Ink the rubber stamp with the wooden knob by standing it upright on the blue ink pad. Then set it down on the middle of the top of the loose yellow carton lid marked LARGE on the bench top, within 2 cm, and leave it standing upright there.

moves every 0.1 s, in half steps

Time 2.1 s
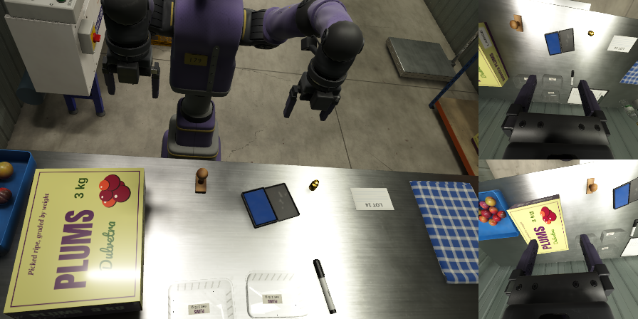C555 R467630366500600500600500505068e453606416 L553633369500600500600500506068e555608421

R500502506500500500490 L498500507
R502512509499498499500
R512530513494496497500
R522550521489490497500e444500513
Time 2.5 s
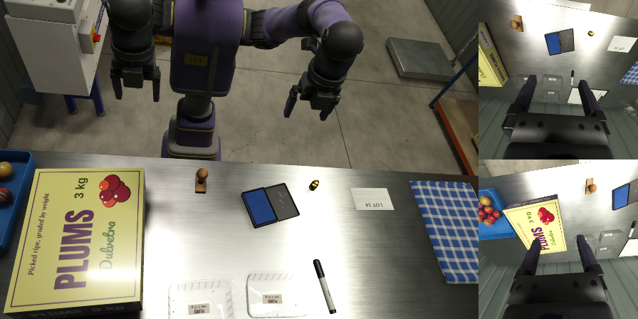C555 R469635367501600497600499508058e449605418 L553633369500600500600500506068e555608421

R532566525483484494500e428516507
R534574525479480489500e429530500 L498502504
R536574524476478489500e442532499
R536568521475476488500
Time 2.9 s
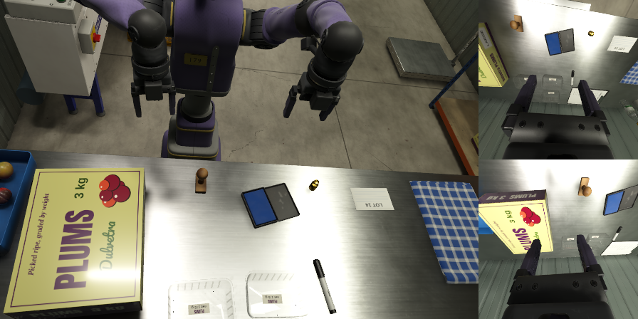C555 R477651372509598481597496524058e433609420 L552633368500600500600500505068e555609421

R536564518475476488500
R536564518476478489500
R533562518476478489500
R532562517476476489500
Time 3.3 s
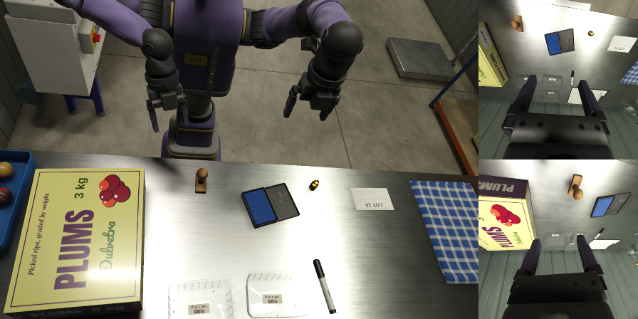C555 R485665376522592466591494542058e427613421 L553633369500600500600500506068e555609421

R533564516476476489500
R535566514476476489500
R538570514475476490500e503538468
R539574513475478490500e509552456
